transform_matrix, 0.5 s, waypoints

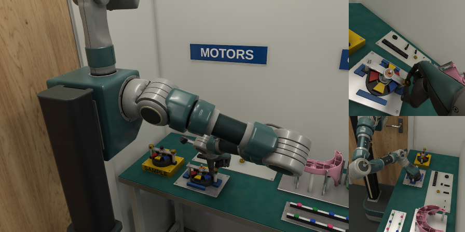R 363 -212 59, 0 1 -100, 99 -12 0, 10, tips 16 29 107, 18 63 109, 7 45 63, -10 43 56, -22 42 51. Base. Camera -541 -541 737, 80 44 -41, 46 -89 -7
matrix: 0.116 0.993 0.004 0.363 0.993 -0.116 0.012 -0.212 0.013 0.003 -1.000 0.059; gripper: 0.010; thumb: 0.016 0.029 0.107; index: 0.018 0.063 0.109; middle: 0.007 0.045 0.063; ring: -0.010 0.043 0.056; little: -0.022 0.042 0.051
base: 0.000 0.000 0.000

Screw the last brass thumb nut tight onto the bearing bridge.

matrix: -0.014 1.000 -0.002 0.400 1.000 0.014 0.013 -0.222 0.013 -0.002 -1.000 0.085; gripper: 0.022; thumb: 0.016 0.022 0.107; index: 0.017 0.072 0.108; middle: 0.007 0.044 0.068; ring: -0.010 0.041 0.060; little: -0.021 0.040 0.054
